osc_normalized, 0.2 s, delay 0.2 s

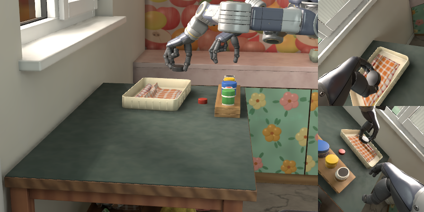R 375 -177 907, 0 1 -100, 97 25 1, 64, tips 15 7 124, 24 86 125, 6 86 125, -10 40 66, -21 39 59. L 547 -12 907, 5 -2 -100, -90 43 -6, 41, tips 15 -17 124, 24 -73 125, 6 -73 125, -10 -43 56, -22 -42 51. Base. Camera 368 1914 1278, 12 -96 -26, -99 -13 0

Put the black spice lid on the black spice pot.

[0.011, -0.113, -0.020, 0.000, 0.000, 0.000, -0.34, 0.000, 0.000, 0.000, 0.000, 0.000, 0.000, 0.000, 0.000, 0.000, 0.000, 0.000, 0.000, 0.000, 0.000, 0.000, -0.183, -0.080, 0.002, 0.010, 0.005, -0.026, 0.46, 0.000, 0.000, 0.000, 0.000, 0.000, 0.000, 0.000, 0.000, 0.000, 0.000, 0.000, 0.000, 0.000, 0.000, 0.000, 0.000, 0.000, 0.000]
